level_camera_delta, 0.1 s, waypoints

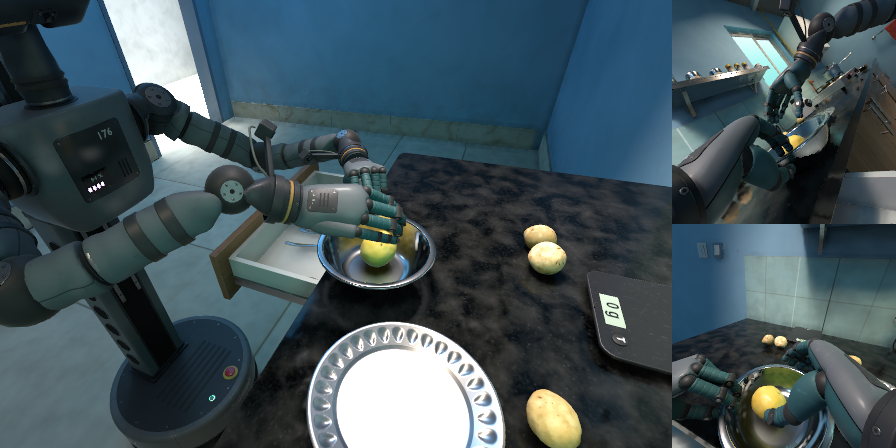R 37 325 449, 45 76 47, 89 -33 -31, 78, tips 15 0 124, 21 93 125, 4 94 126, -12 94 122, -28 95 107. L 34 383 540, 13 69 -71, -13 72 68, 17, tips 15 -30 124, 24 -61 125, 6 -62 125, -10 -42 57, -22 -41 52. Camera 571, -3 59 80, 100 5 0

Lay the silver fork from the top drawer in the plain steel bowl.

R498494499501500501501t500500500i500500500m500500500r500500500l500501500 L498493506500500500519t500510500i500489500m500488499r500501505l501502504
